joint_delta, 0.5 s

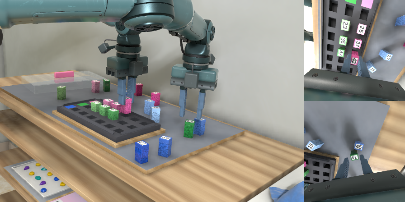R joints 94 14 -111 55 -75 76 -3, 596 -116 78, 0 0 -100, 67 -74 0, 34. L joints 95 16 -105 86 96 -77 -7, 480 33 82, 0 1 -100, 97 26 0, 20. Torso joints 360. Base. Camera 83 -792 358, 48 83 -29, 87 -49 6

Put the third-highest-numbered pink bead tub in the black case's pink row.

R497500499498499497499500 L496501498499496503501490
